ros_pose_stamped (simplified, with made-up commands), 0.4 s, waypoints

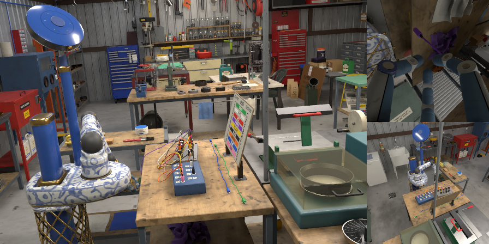R 200 344 695, 60 -32 -73, 65 -35 68, 18, tips 0 -17 147, 15 9 147, -15 9 147. Base. Camera 471 -1662 1685, 3 96 -27, 100 -6 -7
pose: {position: {x: 0.2002, y: 0.3442, z: 0.6954}, orientation: {x: 0.799, y: 0.478, z: 0.188, w: 0.313}}
gripper: {position: 0.0183}
thumb: {thumb_x: 0.0000, thumb_y: -0.0167, thumb_z: 0.1467}
index: {index_x: 0.0151, index_y: 0.0088, index_z: 0.1469}
middle: {middle_x: -0.0151, middle_y: 0.0086, middle_z: 0.1466}
base: {forward: 0.0000, left: 0.0000, turn_left: 0.000}

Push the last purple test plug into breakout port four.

pose: {position: {x: 0.2405, y: 0.3325, z: 0.6028}, orientation: {x: 0.800, y: 0.479, z: 0.186, w: 0.309}}
gripper: {position: 0.0180}
thumb: {thumb_x: 0.0000, thumb_y: -0.0174, thumb_z: 0.1466}
index: {index_x: 0.0150, index_y: 0.0093, index_z: 0.1470}
middle: {middle_x: -0.0158, middle_y: 0.0085, middle_z: 0.1472}
